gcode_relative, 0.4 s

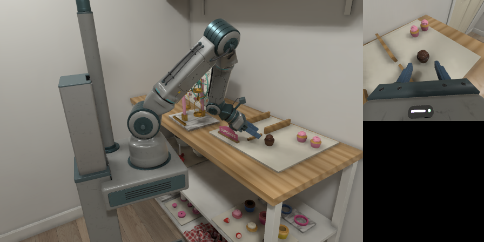R 555 23 931, 73 -36 -58, -44 -90 1, 58. Base. Camera -108 -881 1464, 30 87 -39, 94 -35 -5

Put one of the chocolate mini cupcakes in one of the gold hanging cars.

G91 G1 X7.2 Y-3.7 Z-7.0
